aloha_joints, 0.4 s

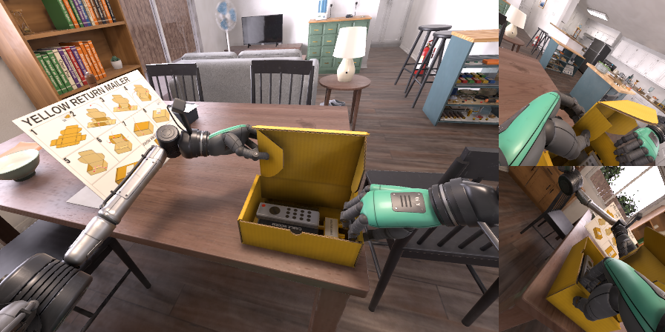R joints 52 43 -37 110 89 -67 -54, 505 -61 817, 22 26 -94, -6 97 25, 3, tips 15 37 124, 22 55 126, 4 56 125, -13 57 122, -29 52 110. L joints 52 37 -19 81 113 -65 11, 607 136 910, -29 -92 -28, -94 32 -8, 14, tips 16 -37 120, 23 -66 123, 6 -66 122, -10 -40 62, -21 -39 56. Torso joints 139. Base. Head 18 22. Camera 206 29 1188, 75 29 -60, 30 -95 -8
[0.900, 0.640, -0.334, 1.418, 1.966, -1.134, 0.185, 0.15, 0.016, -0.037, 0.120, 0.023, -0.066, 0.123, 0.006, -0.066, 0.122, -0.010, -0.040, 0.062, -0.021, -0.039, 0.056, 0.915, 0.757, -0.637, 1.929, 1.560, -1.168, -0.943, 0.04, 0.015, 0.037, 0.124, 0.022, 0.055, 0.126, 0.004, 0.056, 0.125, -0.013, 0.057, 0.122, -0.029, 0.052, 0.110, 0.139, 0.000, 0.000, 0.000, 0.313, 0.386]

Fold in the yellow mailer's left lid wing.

[0.876, 0.644, -0.335, 1.469, 1.933, -1.065, 0.223, 0.00, 0.017, -0.050, 0.117, 0.022, -0.054, 0.122, 0.006, -0.058, 0.121, -0.010, -0.040, 0.059, -0.021, -0.040, 0.053, 0.908, 0.742, -0.653, 1.895, 1.560, -1.172, -0.951, 0.00, 0.020, 0.073, 0.104, 0.019, 0.032, 0.115, 0.005, 0.047, 0.120, -0.012, 0.052, 0.120, -0.027, 0.051, 0.109, 0.138, 0.000, 0.000, 0.000, 0.312, 0.386]
